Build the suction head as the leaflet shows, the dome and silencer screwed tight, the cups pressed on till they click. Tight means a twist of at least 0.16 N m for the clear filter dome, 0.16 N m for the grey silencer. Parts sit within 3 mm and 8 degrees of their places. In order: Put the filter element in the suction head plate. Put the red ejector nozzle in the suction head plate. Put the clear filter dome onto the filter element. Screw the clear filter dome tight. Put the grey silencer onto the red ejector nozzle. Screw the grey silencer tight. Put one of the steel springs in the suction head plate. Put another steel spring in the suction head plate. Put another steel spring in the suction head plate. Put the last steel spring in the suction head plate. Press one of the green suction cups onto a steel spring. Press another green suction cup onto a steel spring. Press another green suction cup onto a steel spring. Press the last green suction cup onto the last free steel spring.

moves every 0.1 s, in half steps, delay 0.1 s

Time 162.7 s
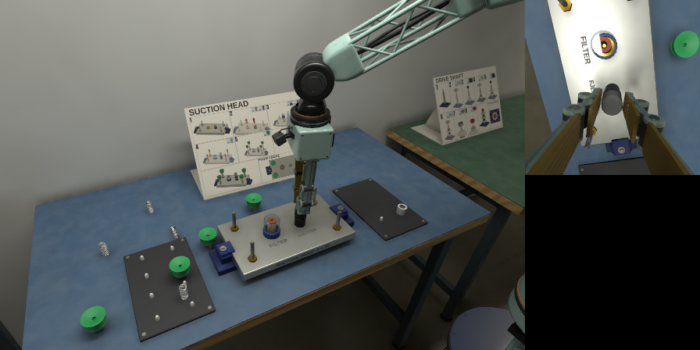C536 R527644426500600500486500599042e630504413

hold
R500500500500500500500
hold
hold
R500500500500466500500
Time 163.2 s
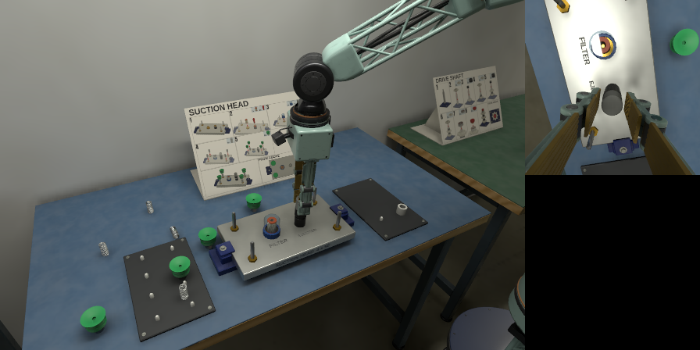C536 R527644426500600500487500599042e630504413

R500500500500432500500
R500500500500418500500
R500500500500416500500
R500500500498416500500
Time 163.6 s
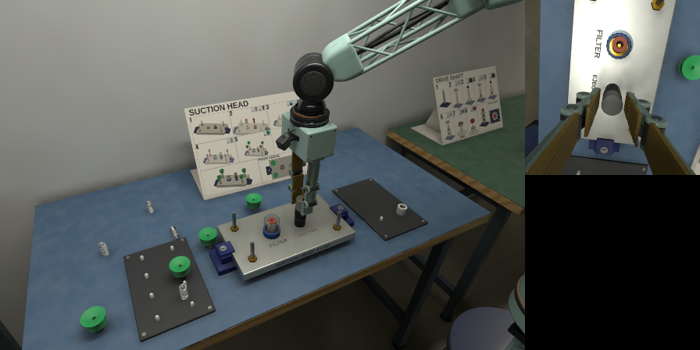C536 R527644426500600500450500587042e630504413

R500500500498418500500
R500500500500418500500
R500500500500418500500
R500500500500418500500
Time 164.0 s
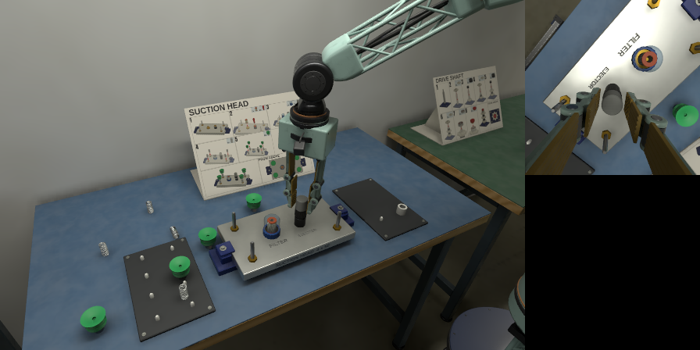C536 R527644426500600500409501542042e630504413

R500500500500418500500
R500500498500418500500
R500500500500418500500
R500500500498418500500
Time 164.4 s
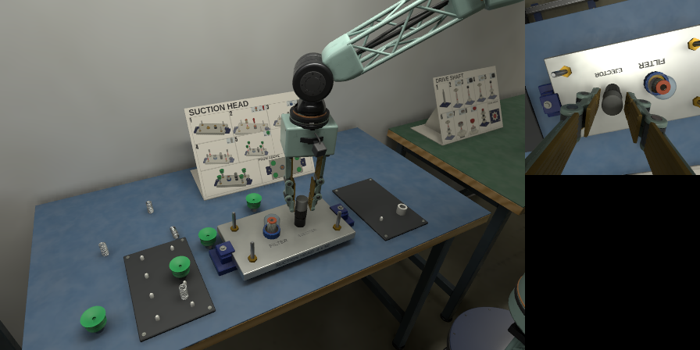C536 R527644426501600500402501482042e630504413

R500500500498418500500
R500500502500418500500
R500500500500418502500
R500500500500418502500
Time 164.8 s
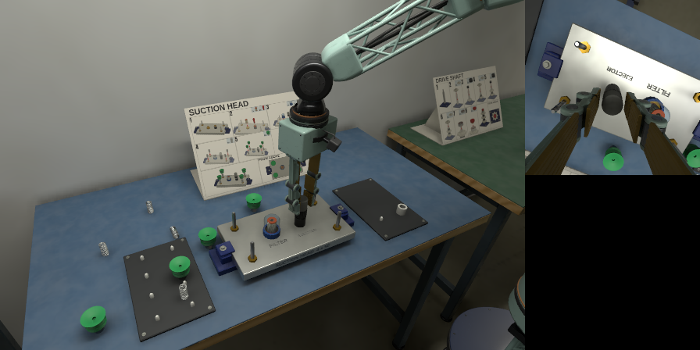C536 R527644426501600500429500429042e630504413

R500500500500418500500
R500500500500418500500
R500500500500418500500
R500498500500418500500
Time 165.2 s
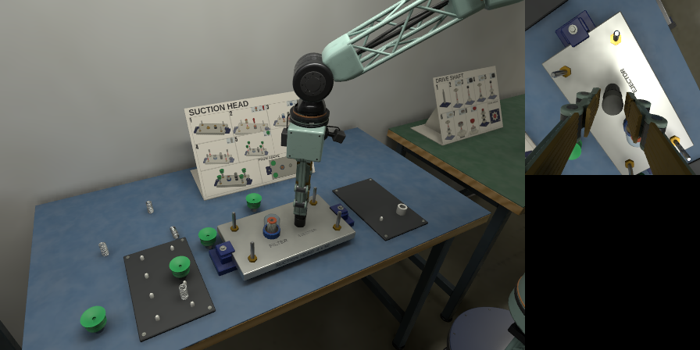C536 R527644426500600500483500401042e630504413

R500500500500418500500
R500500500500418500500
R500500500500418500500
R500500500500418500500
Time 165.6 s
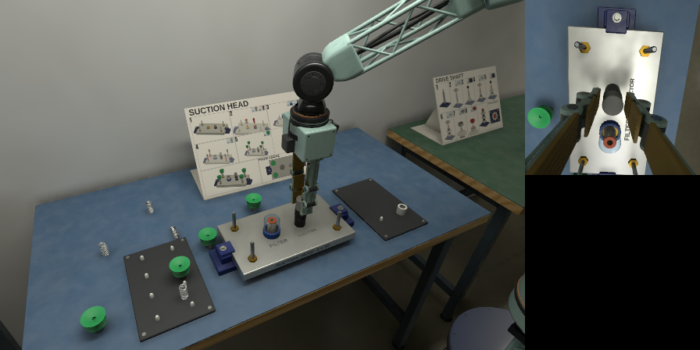C536 R527644426500600500550500413042e630504413

R500500500498418500500
R500500500498418500500
R500500500500418500500
R500500500500418500500
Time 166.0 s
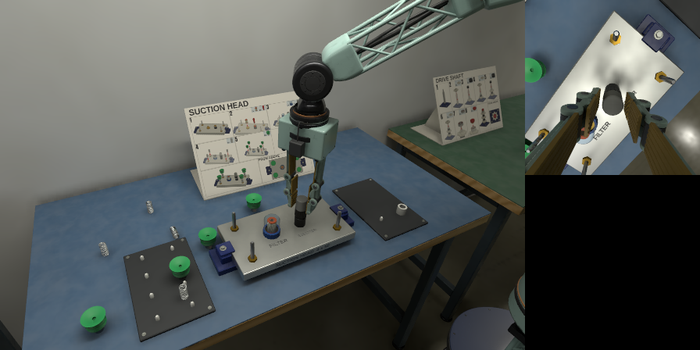C536 R527644426501600499590499457042e630504413

R500500500500420502500
R500502500500420502500
R500500500500418500500
R500500500500418500500
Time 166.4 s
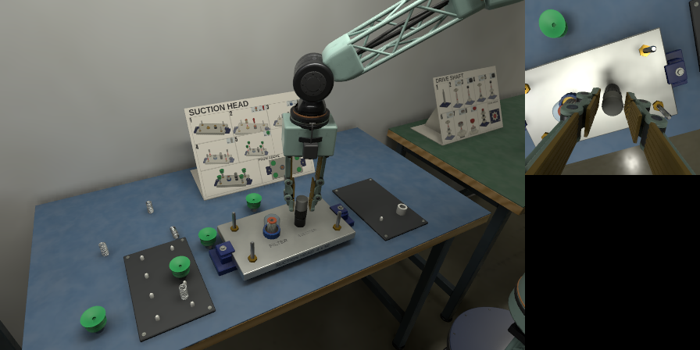C536 R527644426500600500600500509042e630504413

R500500500498418500500
R500498500498418500500
R498500500500418500500
R500500500500418500500
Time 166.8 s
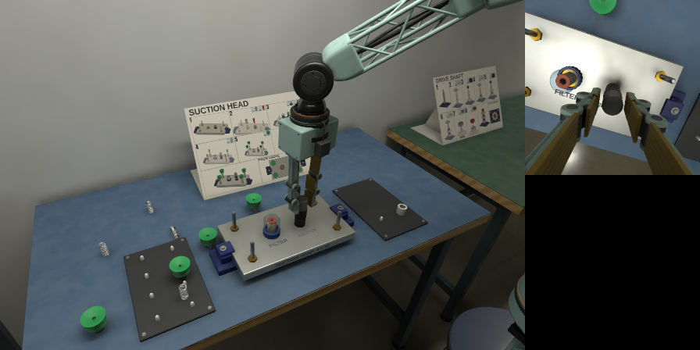C536 R527644426500600499577500564042e630504414

R500500500500428500478
R500500500500456500500
hold
R500500500500498500500
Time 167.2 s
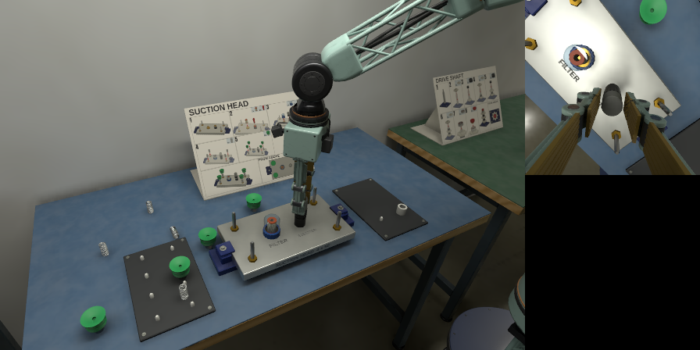C536 R527644426501600500536500593031e630504413

hold
hold
hold
hold
R500500500500534500500
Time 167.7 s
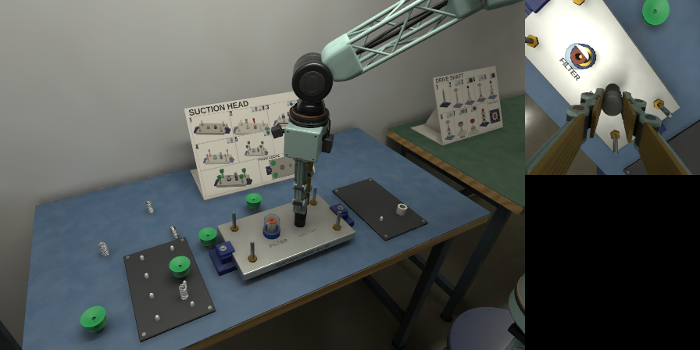C536 R527644426501600500536500593030e630504413

R500500500500568500500
R500500500500582500500
R500500500500582500500
R500500500500582500500
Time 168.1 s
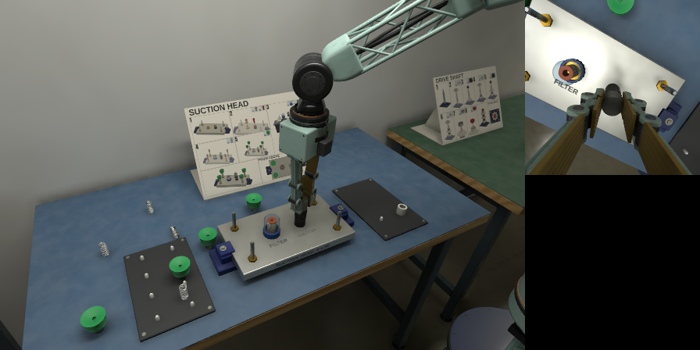C536 R527644426501600499574500567030e630504414

R500500500500582500500
R500500500502584500500
R500500500502582500500
R500500500500582498500
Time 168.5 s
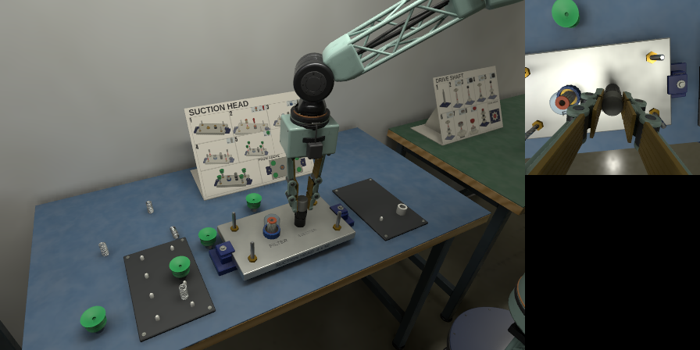C536 R527644426500600500599500512030e630504413

R500500500500582498500
R500500500500582498500
R500500500500582498500
R500500500500582498500
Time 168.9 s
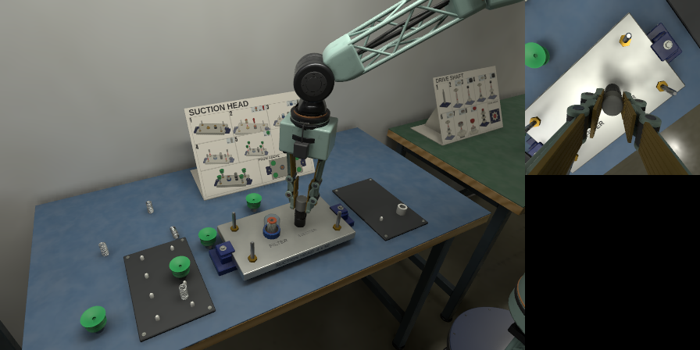C536 R527644426500600500584500446030e630504413

R498500500500582498500
R498500500500584498500
R498500500500584500500
R498500500500582500500
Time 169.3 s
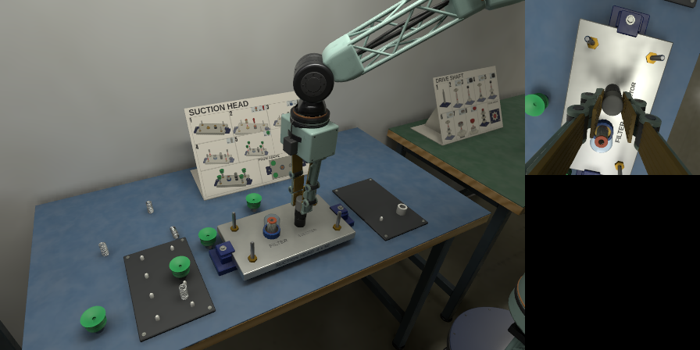C536 R527644426500600500538500407030e630504413

R498500500500582500500
R498500500500582500500
R498500500500582500500
R498500500500582500500
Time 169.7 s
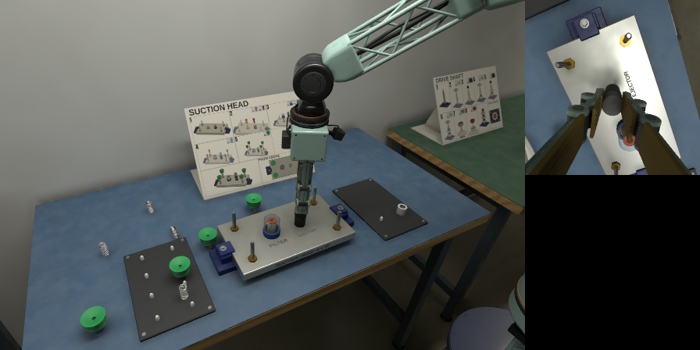C536 R527644426501600500486500401030e630504413

R498500500500582500500
R498500500500582500500
R498500500500582500500
R498500500500584500500
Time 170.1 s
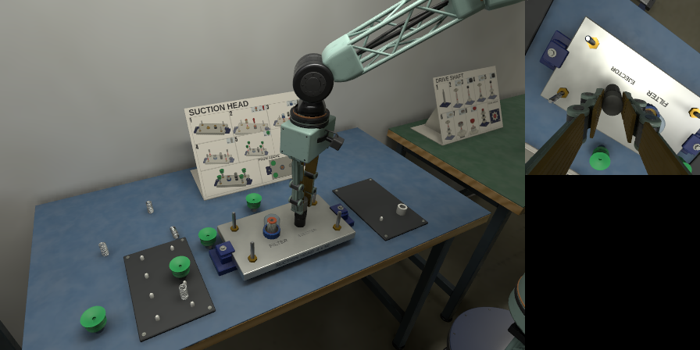C536 R527644426501600500432500427030e630504413

R498500502500582500500
R498500502500582500500
R498500500500582500500
R498500500500582500500
